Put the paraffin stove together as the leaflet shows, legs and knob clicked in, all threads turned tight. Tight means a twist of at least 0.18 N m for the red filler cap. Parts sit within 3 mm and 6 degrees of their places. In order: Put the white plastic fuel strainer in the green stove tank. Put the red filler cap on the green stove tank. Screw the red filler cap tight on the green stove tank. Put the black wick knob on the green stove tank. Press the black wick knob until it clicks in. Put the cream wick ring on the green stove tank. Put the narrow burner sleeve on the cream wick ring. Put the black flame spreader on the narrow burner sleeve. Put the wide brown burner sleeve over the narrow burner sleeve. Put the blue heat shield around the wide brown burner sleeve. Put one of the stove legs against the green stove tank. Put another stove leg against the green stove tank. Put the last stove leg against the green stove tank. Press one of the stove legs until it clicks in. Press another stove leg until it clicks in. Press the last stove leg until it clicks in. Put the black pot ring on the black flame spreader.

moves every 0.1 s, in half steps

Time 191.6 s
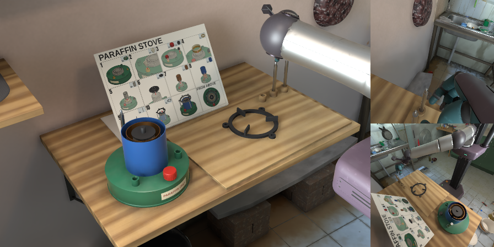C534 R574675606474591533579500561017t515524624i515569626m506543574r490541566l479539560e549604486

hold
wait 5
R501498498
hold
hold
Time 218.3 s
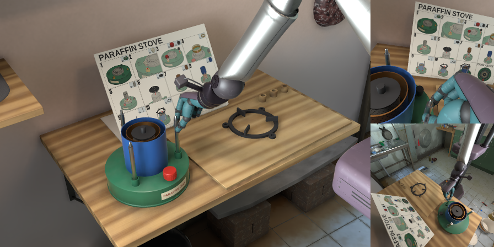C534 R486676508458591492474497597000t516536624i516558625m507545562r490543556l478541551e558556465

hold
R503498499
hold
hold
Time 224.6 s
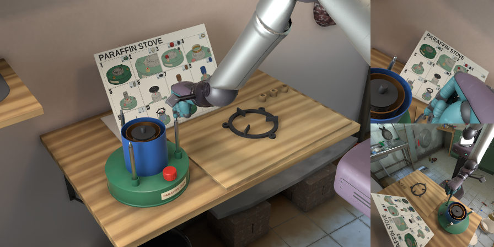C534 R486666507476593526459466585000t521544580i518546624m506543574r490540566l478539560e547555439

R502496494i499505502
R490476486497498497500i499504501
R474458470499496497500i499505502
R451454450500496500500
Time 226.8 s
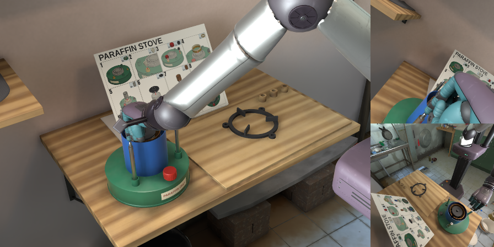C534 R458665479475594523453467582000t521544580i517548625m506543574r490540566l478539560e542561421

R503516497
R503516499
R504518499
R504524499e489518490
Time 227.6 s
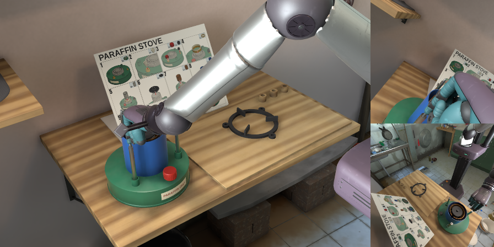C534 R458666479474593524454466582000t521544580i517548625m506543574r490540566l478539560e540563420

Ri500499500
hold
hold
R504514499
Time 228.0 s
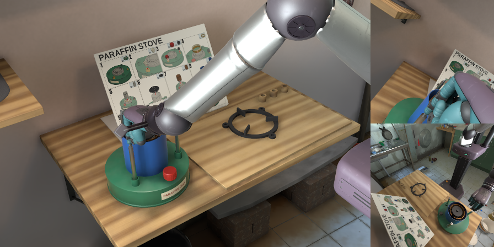C534 R458666479474593524454466582000t521544580i517547624m506543574r490540566l478539560e540563420

R504494501
R499474516
R493458540
R486456573i500501500
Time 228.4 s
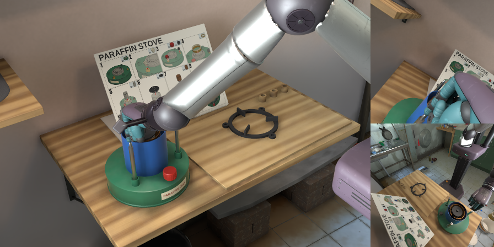C534 R457664481475594523453467582000t521544580i517546624m506543574r490540566l478539560e541561422

R479464601
R474480618e486522569
R471488625i500502501
R472494617i500502501
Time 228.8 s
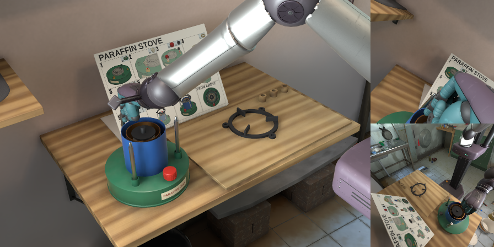C534 R453660498476594523453468582000t521543580i518545624m506543574r490540566l478539560e540563433

R477496608502500501500
R480500592i499502500
R485506577
R489514553
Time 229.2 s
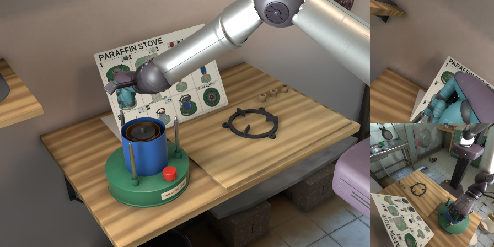C534 R449660512476594524453467582000t521544580i517546624m506543574r490540566l478539560e539568445

R493520534i500502501
R499516516i500502501
R502510507
hold
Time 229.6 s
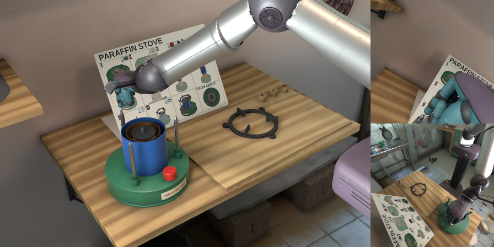C534 R448663518476594524453467582000t521544580i518547624m506543574r490540566l478539560e538572448

hold
hold
R503504497
R504508495
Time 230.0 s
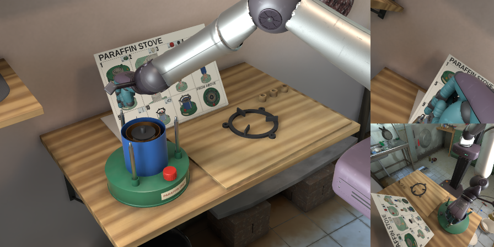C534 R448664518475594524453467582000t521544580i518547624m506543574r490540566l478539560e538572448

R504512495
R503514497
R504516499
R504516499e490516492
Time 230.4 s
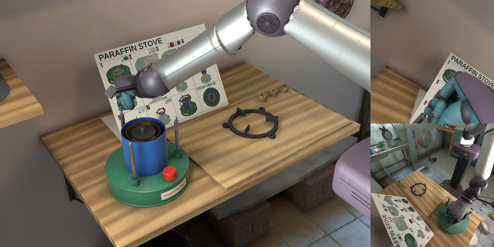C534 R448666517475594524453467582000t521544580i518548624m506543574r490540566l478539560e537573447

R504518499e490518492
R503522499e488520492
R503528497i499500500e489520496
R503532497e489522496
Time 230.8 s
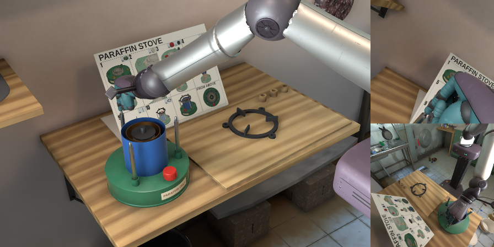C534 R447666517474593525453466582000t521544580i517549625m506543574r490540566l478539560e536575446

R505532497
R505532497
hold
hold
R505514497i500498499
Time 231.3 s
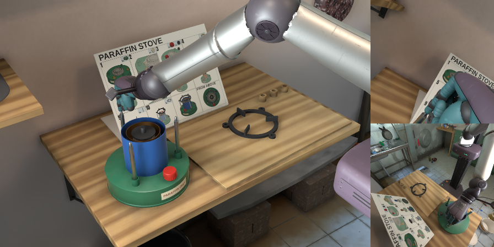C534 R447666517474593525453465581000t521544580i517549625m506543574r490540566l478539560e535575445

R505496497
R506474500
R506452500i500498499
R504438499i500497499
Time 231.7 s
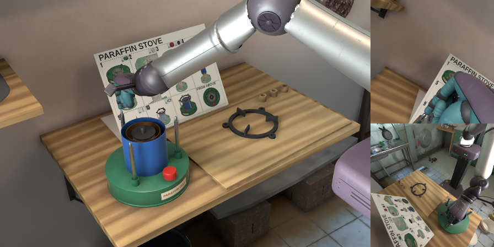C534 R447663517475594524453467582000t521544580i517547624m506543574r490540566l478539560e537573447

R504438499
R505460497i500499500
Ri500501501
R504490499i500502501
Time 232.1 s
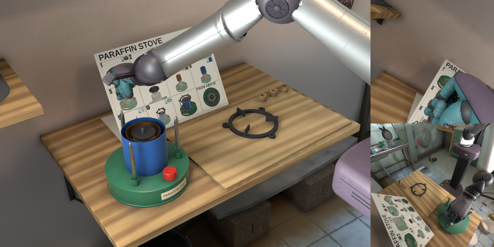C534 R448657517475594524453467582000t521544580i518546624m506543574r490540566l478539560e540568448

hold
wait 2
Ri499501500
Rt500501508i498509503
Rt498492529i497528504
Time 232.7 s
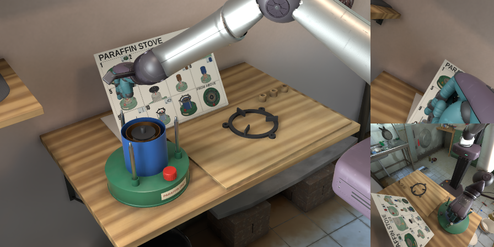C534 R448656517475594524453467582000t521544582i517548625m506543574r490540566l478539560e541567448

Rt496468542i497547502
Rt495449532i499548497l501500500
R503498499t497455513i501533495
Rt499474500i501515496
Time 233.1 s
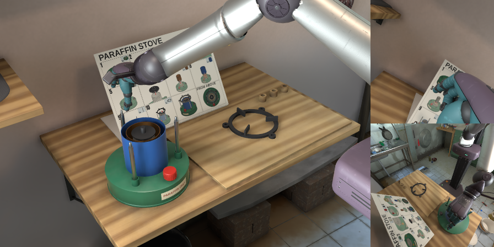C534 R448656517475594524453467582059t516498625i515600625m506543574r490540566l478539560e541567448

Rt499489498
Rt500496499
hold
R504498499t500503501i500497501
R518496504500504500500t500512502i500488501
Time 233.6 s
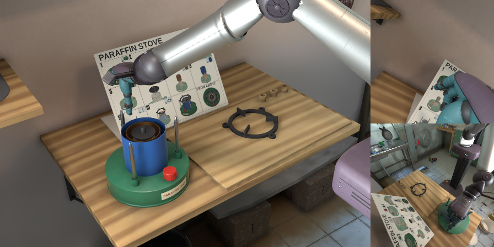C534 R448656517475594524453467582070t515488623i515602625m506543574r490540566l478539560e541567448

R535494509497508501500t500511501i500488500
R562498516496516501500t500512500i500490499e510480489
R585508524493522502500t500509499i500491499
R604520528493528502500t500511500i500494500
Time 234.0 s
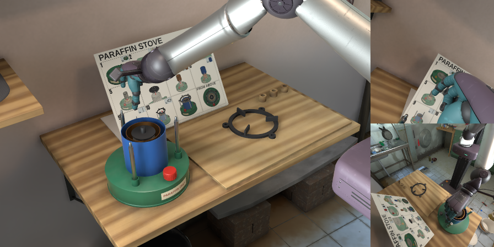C534 R455656520477594524459468585046t515504624i515587625m506543574r490540566l479539560e542564447

R618532533492532504500t500505500i500495500
R625538535492534504500t500501500e503488484
R629542536491534503500t500504500i500493500m500500499r500500499l500501499e500494487
R629544536491534503500t499500500i500499500m501500500r500500501l501500500
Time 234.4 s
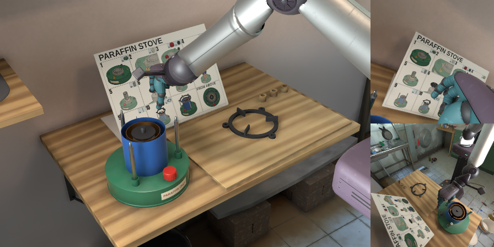C534 R474662525479595523475472593038t515510624i515581625m506543574r490540565l478539559e543562444

R629544536492536504500t500502500i500502500r500500501
R631544537492536504500m500500501
R631544537492536506500t500501500e491512501
R633544538492534506500
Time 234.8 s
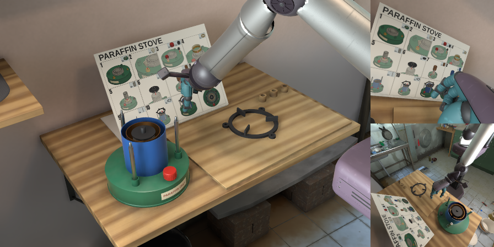C534 R494669531481596523494476597037t515511624i515582625m506543574r490540566l479539560e542563443

R631544537494534506500
R631544537494534506500
R629546536494536506500e485530518
R629552536494536506500e485536527
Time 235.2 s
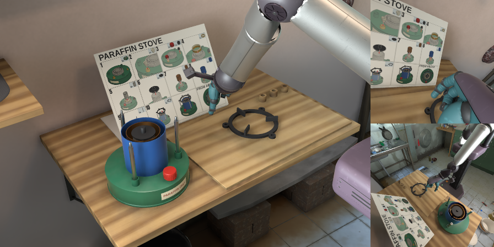C534 R514677537482596522513480597037t515511624i515582625m506543574r490540566l479539560e540566445

R625558535494536506500
R616564530496534507500
R606566529496532507500
R589566523496526507500
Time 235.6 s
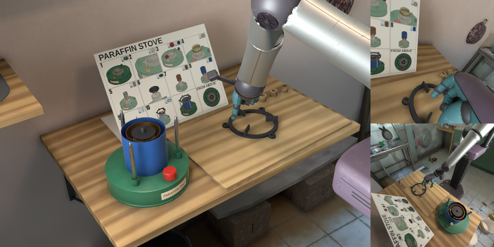C534 R530685542483596523530483594037t515511624i515582625m506543574r490540566l479539560e539572451

R573564522496522505500
R549556516498516506500
R532548513
R516532508499506502500
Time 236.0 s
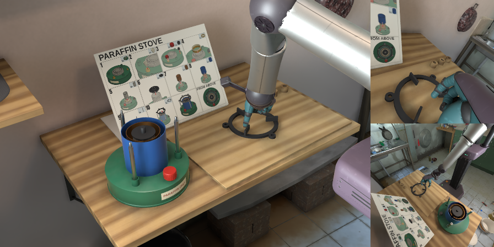C534 R541696546482596523541486590037t515511624i515582625m506543574r490540566l479539560e539577460

hold
R504506501
hold
hold
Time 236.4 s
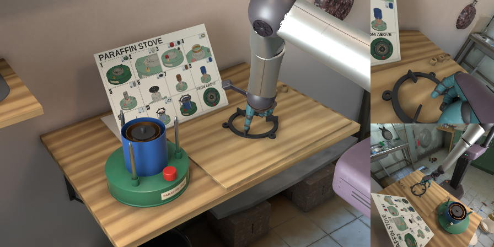C534 R542698547482596523543486589037t515511624i515582625m506543574r490540566l479539560e539580461

hold
R499518504t500503500i500497500
R496536507t500511499i500489499m500500498r500500498l500501498
R494552511t500506500i500494500m500500499r500500499l500500499
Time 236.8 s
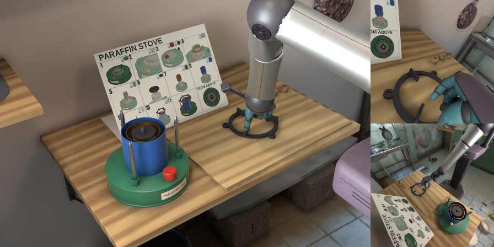C534 R541702547482596523543486589027t515518624i515575625m506543573r490540565l479539559e538582462

R494554513t500498500i500502500m500500501r500500501l500500501
R494548513m500500501r500500501l500500501
R497540509
R498526506
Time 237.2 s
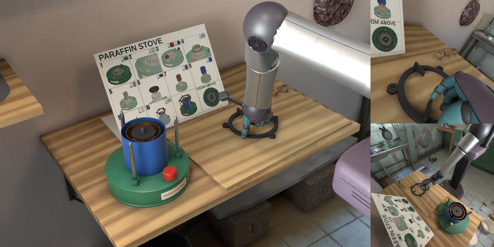C534 R540709549482596523543486589033t515514624i515580625m506543574r490540566l479539560e537589465

hold
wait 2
R503500499
Rt500506500i500495500
hold
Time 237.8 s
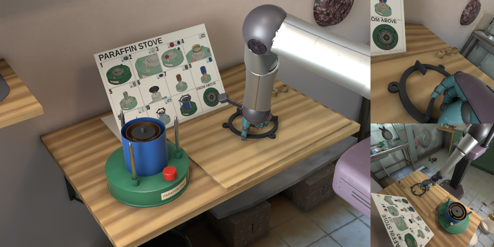C534 R539711549482596523543486589032t515515624i515579625m506543574r490540566l479539560e537591465

hold
Rt500504500i500501500
Rt500504500
hold
Rt500504500
Rt500504500
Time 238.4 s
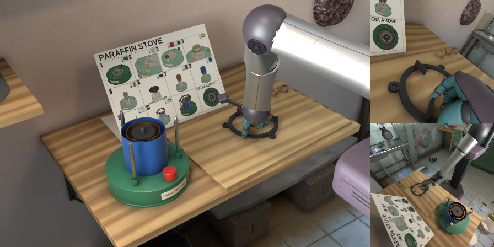C534 R539711549482596523543486589022t515524625i515578625m506543574r490540566l479539560e537591465

Rt500504500
Rt500505499i500494500
Rt501515496i501483498m500500497r500500497l500500498
Rt502525492i503474494l501500497
Rt502527491i503473493m500500497r500500497
Rt502528490i503472492m500500497r500500497l501501497
Rm500500497r500500497
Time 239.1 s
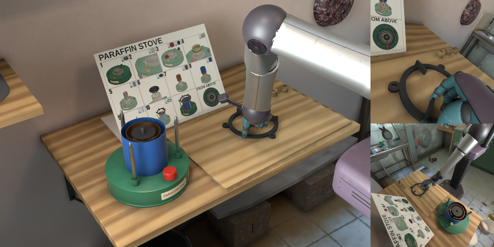C534 R539711549482596523543486589019t515526624i515576625m506543570r490540562l479539556e537591465

Rm500500497r500500497l500500498
Rm500500497r500500497l500500498
hold
Rm500500497r500501498l500501498
R501488498
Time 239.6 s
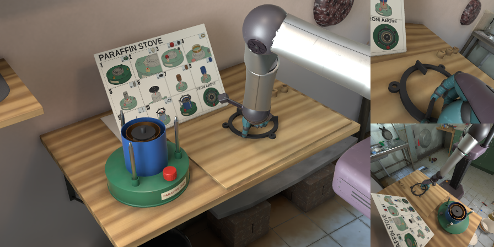C534 R539711549482596523543486589019t515526624i514576625m506543565r490540558l479541553e537591466

R497468495500496500500
R486442485502488501500m500501498r499501499l500501499
R473416472502476501500
R461396460503466499500
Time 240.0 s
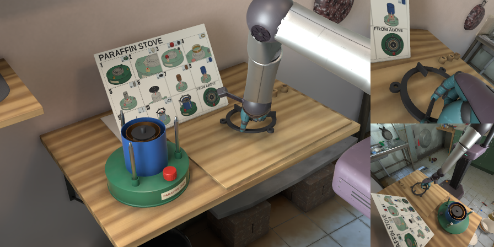C534 R536702547480596522536487592019t516526624i514576625m506544563r490541557l478542552e539584464

R451382450503460499500i505471492r500501499
R446374446503456499500
R442370445502454501500
R442370445502454501500
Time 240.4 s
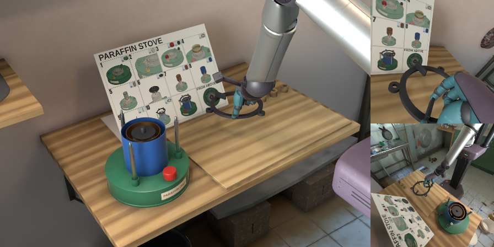C534 R527683538476596517513486598019t515526624i515576625m506544563r490542556l478542551e547564460

R442372445504454501500
R440376440504452501500
R433384436504450501500
R423398426504448501500
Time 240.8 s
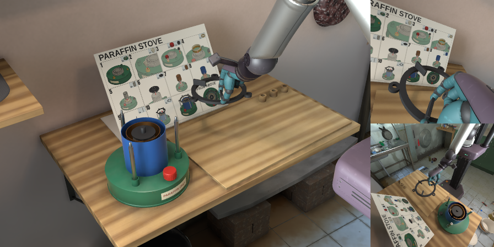C534 R517664529472595511487485598019t515526624i515576625m506544563r490542556l478542551e560548454

R413416419504448501500t501527491m500501500r500501499
R405440412504450501500
R397462405504450501500
R394478402502452501500
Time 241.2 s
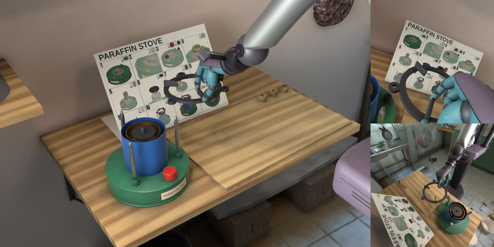C534 R501656515470595504461484591020t515526624i515576625m506545563r490543556l478542551e567542450

R392488401501452503500
R395492402501454503500
R400496406503456503500
R410500415503460503500
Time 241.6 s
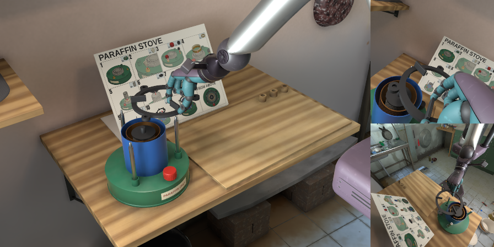C534 R484655499470595497440484578020t515526624i515576625m506545563r490543556l478542551e566542451

R425508429501466503500
R445518448501474503500
R466524468501484503500
R485524482
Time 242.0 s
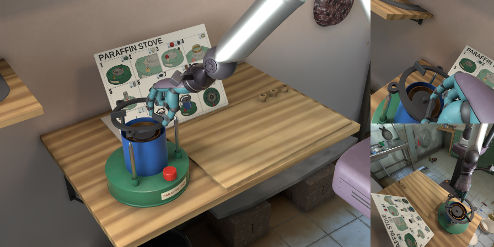C534 R475659491471595493430483569020t514526624i515576625m506545563r490543556l478542551e563546455

R496514492501496503500
hold
hold
R503496499501500503500
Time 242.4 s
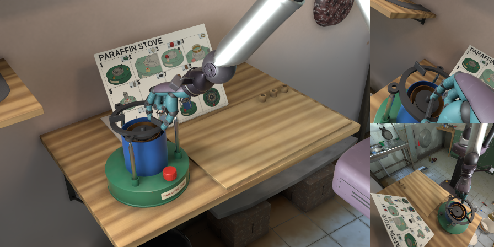C534 R475660490471595493429483568020t515526624i515576625m506545563r490543556l478542551e562547456

hold
R503496499503500503500
hold
hold
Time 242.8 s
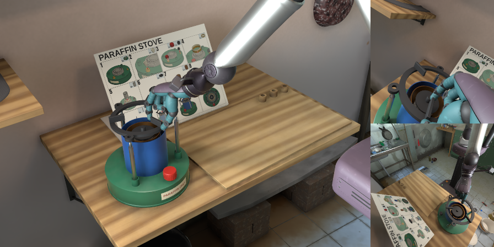C534 R475660490470595493429482568020t515526624i515576625m506545563r490543556l478542551e562547456

hold
R504498499501500503500
R506502500501502504500
R507506498501504509500
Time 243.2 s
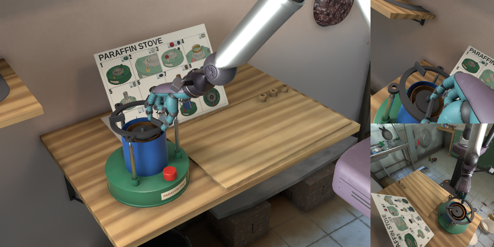C534 R475661490469595493429482568020t515526624i515576625m506545563r490543556l478542551e562547457

R507508498503506509500
R505508497503504509500
R505510497
R505510497501502504500
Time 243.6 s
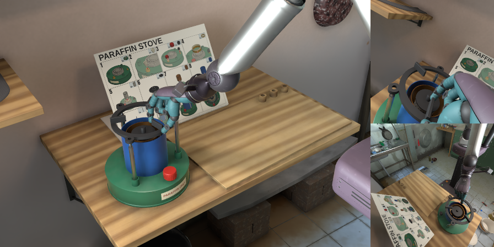C534 R475663490465594495432479570020t515526624i515576625m506545563r490543556l478542551e561549458

R504510499
R503510499
R502510501500500500500
R502510501499500497500
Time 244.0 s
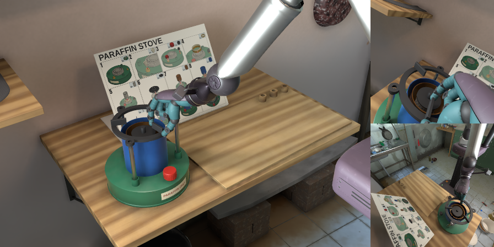C534 R475665490465594494432479570020t515526624i515576625m506545563r490543556l478542551e560550459

R502510501497500497500
R502510501
R502510501
R502508501500500500500
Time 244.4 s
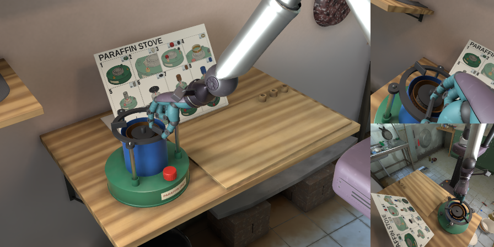C534 R475667490467594493432481571020t515526624i515576625m506545563r490543556l478542551e559551460

hold
R503496499502500501500
hold
hold
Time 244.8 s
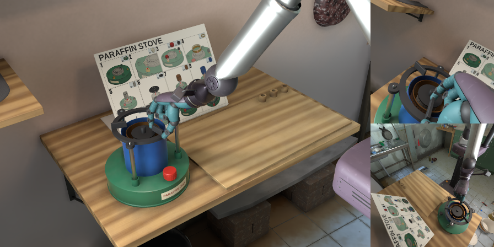C534 R475667490467594493432481571020t515526624i515576625m506545563r490543556l478542551e559551459

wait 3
R504498499498500499500t501517495i502480496
Rt500504499i500495499
R502496501t500498500i500501500
Rt500497500i500503500
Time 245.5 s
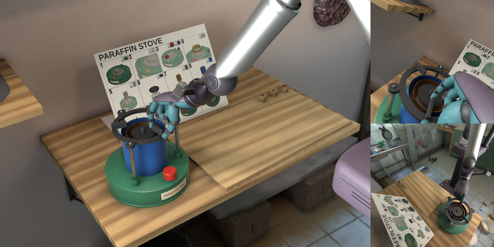C534 R475667490468594492431482571021t514525624i514577625m506545563r490543556l478542551e560551460

Rt500492500i500506500m500500501r500500501l500500501
Rt500489500i500506500m500499505r500498504l501498503
Rt500492500i500501500m500498507r500499504l501497504
Ri501496500m500498508r500498506l501497504
